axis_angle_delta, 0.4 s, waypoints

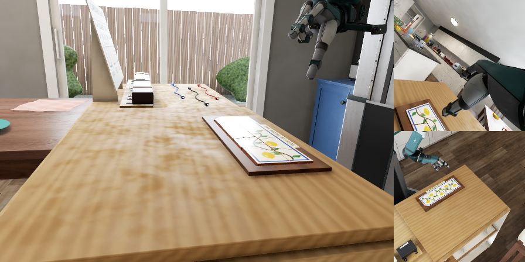R 411 232 195, 53 36 -77, 68 36 64, 62, tips 15 -6 124, 15 99 126, 6 43 74. Camera 726 674 203, -26 -92 -29, -96 26 3

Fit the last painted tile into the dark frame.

position: -0.6 -0.2 0.8; rotation: -0.24 -0.95 0.20 4.5; gripper: 6.3; thumb: 0.0 0.1 0.0; index: 0.0 0.0 0.0; middle: 0.0 0.0 0.0
